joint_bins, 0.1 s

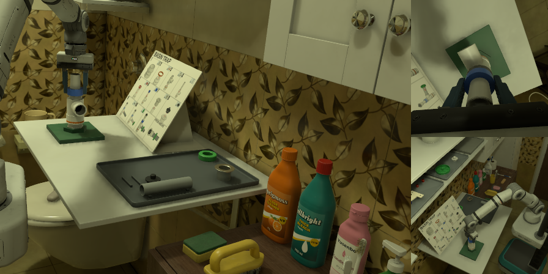R joints -64 39 77 0 65 167, 339 564 155, 0 0 -100, -97 23 0, 50. Torso joints 549. Base. Camera 159 -966 525, 38 87 -31, 93 -37 9

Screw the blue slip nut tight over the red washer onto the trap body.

128 128 128 128 128 128 141 128 128 128 128
